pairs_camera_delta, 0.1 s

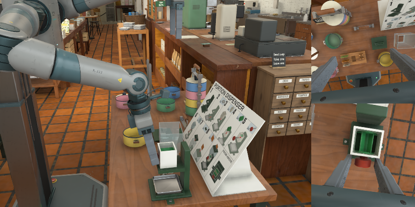R -7 170 888, 22 90 38, 14 36 -92, 54. L 90 -316 1236, 1 93 37, 13 37 -92, 128. Base. Camera 624, -2 -93 -37

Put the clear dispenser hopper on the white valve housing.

R: position x=+0 y=-8 z=-2 rotation rx=-0.1 ry=+0.0 rz=-0.1 | L: position x=+0 y=+0 z=+0 | base forward=+0 left=+0 turn_left=+0.0
